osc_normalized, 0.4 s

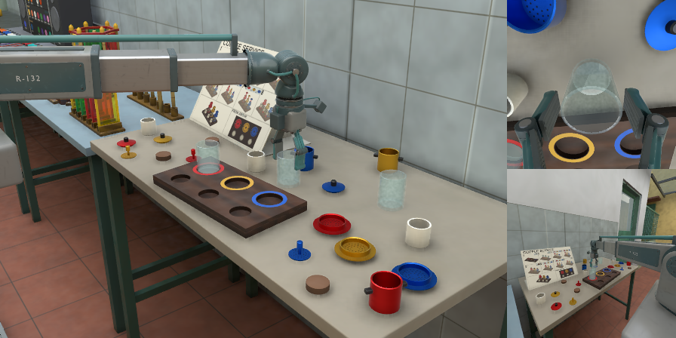R 720 -293 63, 0 0 -100, 0 -100 0, 70. Base. Camera -66 -1235 585, 53 74 -41, 81 -59 -2

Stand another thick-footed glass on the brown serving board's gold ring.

[0.000, 0.002, 0.021, 0.000, 0.000, 0.000, -0.01, 0.000, 0.000, 0.000]
